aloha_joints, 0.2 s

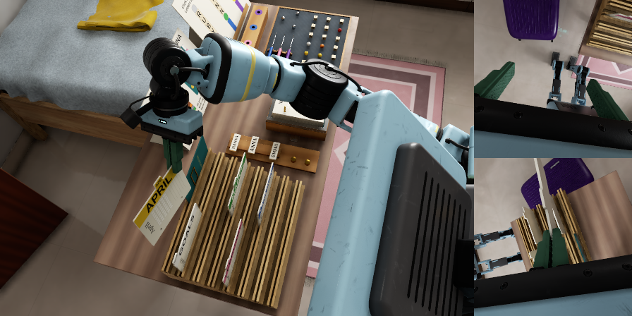R joints 128 18 -60 50 -75 104 -37, 625 -110 350, -6 54 -84, 97 -15 -17, 2. L joints 8 136 58 112 139 -95 56, 369 225 389, 0 0 -100, 0 -100 0, 110. Torso joints 365. Base. Camera 356 151 1036, 20 -40 -89, -95 -29 -9
[0.144, 2.373, 1.015, 1.947, 2.423, -1.652, 0.974, 1.00, 2.240, 0.319, -1.043, 0.879, -1.314, 1.809, -0.644, 0.02, 0.365, 0.000, 0.000, 0.000]

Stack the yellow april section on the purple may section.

[0.144, 2.373, 1.015, 1.947, 2.423, -1.653, 0.974, 1.00, 2.128, 0.510, -0.966, 1.115, -1.211, 1.768, -0.437, 0.00, 0.365, 0.000, 0.000, 0.000]
